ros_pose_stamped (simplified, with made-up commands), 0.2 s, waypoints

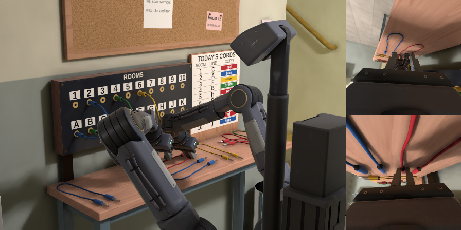R 574 -317 16, 20 -68 -71, 96 28 0, 12. L 471 -71 96, 32 -63 -71, 89 46 0, 36. Base. Camera -701 1008 630, 70 -67 -24, -69 -72 0
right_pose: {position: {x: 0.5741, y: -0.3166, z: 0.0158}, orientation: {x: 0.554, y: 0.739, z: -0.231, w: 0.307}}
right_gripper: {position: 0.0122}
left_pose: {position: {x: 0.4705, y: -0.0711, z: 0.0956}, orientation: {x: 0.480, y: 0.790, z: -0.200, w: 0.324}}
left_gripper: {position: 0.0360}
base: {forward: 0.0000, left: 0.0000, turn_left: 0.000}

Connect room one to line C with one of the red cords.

right_pose: {position: {x: 0.5666, y: -0.3280, z: 0.0370}, orientation: {x: 0.541, y: 0.749, z: -0.226, w: 0.310}}
right_gripper: {position: 0.0000}
left_pose: {position: {x: 0.4782, y: -0.0843, z: 0.0938}, orientation: {x: 0.480, y: 0.790, z: -0.200, w: 0.324}}
left_gripper: {position: 0.0270}
base: {forward: 0.0002, left: 0.0000, turn_left: 0.000}
